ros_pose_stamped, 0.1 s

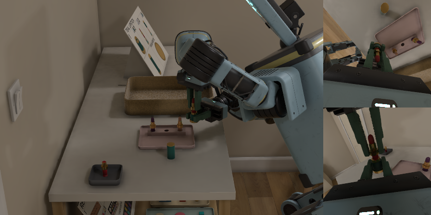R 353 281 114, 15 99 1, 99 -15 0, 25. L 353 274 155, -1 0 -100, 99 -14 -1, 20. Base. Camera -614 1663 917, 57 -71 -41, -79 -61 -3
right_pose: {position: {x: 0.3532, y: 0.2811, z: 0.1135}, orientation: {x: -0.534, y: -0.459, z: -0.538, w: 0.463}}
right_gripper: {position: 0.0250}
left_pose: {position: {x: 0.3533, y: 0.2741, z: 0.1553}, orientation: {x: -0.755, y: -0.656, z: 0.002, w: 0.002}}
left_gripper: {position: 0.0201}
base: {forward: 0.0000, left: 0.0000, turn_left: 0.000}

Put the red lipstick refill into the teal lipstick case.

right_pose: {position: {x: 0.3532, y: 0.2810, z: 0.1136}, orientation: {x: -0.533, y: -0.460, z: -0.538, w: 0.463}}
right_gripper: {position: 0.0003}
left_pose: {position: {x: 0.3526, y: 0.2734, z: 0.1493}, orientation: {x: -0.755, y: -0.655, z: 0.002, w: 0.003}}
left_gripper: {position: 0.0002}
base: {forward: 0.0001, left: -0.0002, turn_left: 0.000}
